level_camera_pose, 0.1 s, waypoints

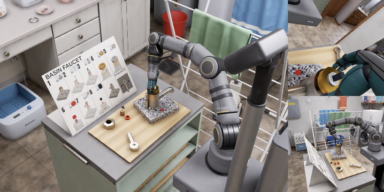R 42 1062 1263, 0 100 -1, -29 0 -96, 56, tips 13 5 105, 20 74 105, 5 74 106. Base. Camera 1212, 0 66 75, 100 0 0
R510765566500600499471500404056t500500500i500500500m500500500 B500500500

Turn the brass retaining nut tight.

R510765566500600499470499405055t500499499i500498500m500498500
